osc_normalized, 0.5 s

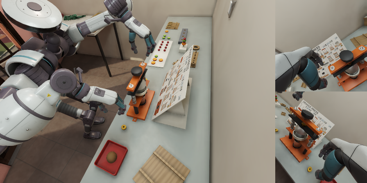R 563 -394 186, -1 0 -100, 100 -3 -1, 49, tips 21 23 153, 34 92 155, 9 93 154. L 709 -101 309, 1 -1 -100, -94 34 -1, 51, tips 22 -22 153, 33 -94 155, 9 -93 154. Base. Camera 755 -737 697, -11 66 -74, 99 4 -11

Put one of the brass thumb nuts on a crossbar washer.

[0.112, -0.011, -0.352, -0.006, -0.005, -0.105, 0.16, 0.000, 0.000, 0.000, -0.002, 0.008, -0.002, 0.000, 0.009, -0.002, -0.006, 0.463, -0.516, 0.008, -0.003, -0.064, 0.15, 0.000, 0.000, 0.000, 0.000, 0.000, 0.000, 0.000, 0.000, 0.000, 0.000, 0.000, 0.000]
